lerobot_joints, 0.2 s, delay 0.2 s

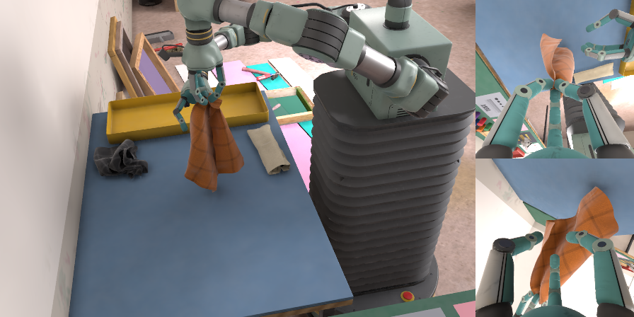R joints 79 32 -76 88 -84 52 40, 593 17 192, 18 84 -51, -98 19 -2, 44, tips 0 -30 147, 26 15 147, -26 15 147. L joints 129 16 -118 64 -88 115 -71, 561 129 350, 0 0 -100, 29 -96 0, 3, tips 0 8 147, 8 -6 148, -10 -5 147. Torso joints 311. Base. Camera 619 1151 961, -10 -78 -62, -98 16 -5
{"right_j1.pos": 79.1, "right_j2.pos": 32.4, "right_j3.pos": -75.7, "right_j4.pos": 88.3, "right_j5.pos": -83.7, "right_j6.pos": 52.0, "right_j7.pos": 39.8, "right_grip.pos": 31, "right_thumb_x.pos": 0.0, "right_thumb_y.pos": -30.0, "right_thumb_z.pos": 146.8, "right_index_x.pos": 25.7, "right_index_y.pos": 14.8, "right_index_z.pos": 146.8, "right_middle_x.pos": -25.9, "right_middle_y.pos": 15.0, "right_middle_z.pos": 146.8, "left_j1.pos": 129.1, "left_j2.pos": 15.6, "left_j3.pos": -118.4, "left_j4.pos": 63.8, "left_j5.pos": -88.3, "left_j6.pos": 115.0, "left_j7.pos": -71.2, "left_grip.pos": 2, "left_thumb_x.pos": 0.0, "left_thumb_y.pos": 7.6, "left_thumb_z.pos": 147.0, "left_index_x.pos": 8.3, "left_index_y.pos": -6.2, "left_index_z.pos": 147.8, "left_middle_x.pos": -9.8, "left_middle_y.pos": -4.9, "left_middle_z.pos": 146.5, "t1.pos": 311.4, "forward.pos": 0.0, "left.pos": 0.0, "turn_left.pos": 0.0}

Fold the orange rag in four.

{"right_j1.pos": 77.8, "right_j2.pos": 32.0, "right_j3.pos": -74.4, "right_j4.pos": 87.9, "right_j5.pos": -82.4, "right_j6.pos": 50.8, "right_j7.pos": 40.3, "right_grip.pos": 31, "right_thumb_x.pos": 0.0, "right_thumb_y.pos": -30.2, "right_thumb_z.pos": 146.9, "right_index_x.pos": 26.0, "right_index_y.pos": 14.9, "right_index_z.pos": 146.9, "right_middle_x.pos": -26.2, "right_middle_y.pos": 15.1, "right_middle_z.pos": 146.9, "left_j1.pos": 129.2, "left_j2.pos": 15.8, "left_j3.pos": -118.5, "left_j4.pos": 63.9, "left_j5.pos": -88.3, "left_j6.pos": 115.2, "left_j7.pos": -72.8, "left_grip.pos": 6, "left_thumb_x.pos": 0.0, "left_thumb_y.pos": -9.5, "left_thumb_z.pos": 137.2, "left_index_x.pos": -13.5, "left_index_y.pos": 7.5, "left_index_z.pos": 132.0, "left_middle_x.pos": 10.7, "left_middle_y.pos": 6.2, "left_middle_z.pos": 133.3, "t1.pos": 311.4, "forward.pos": 0.1, "left.pos": 0.0, "turn_left.pos": 0.0}
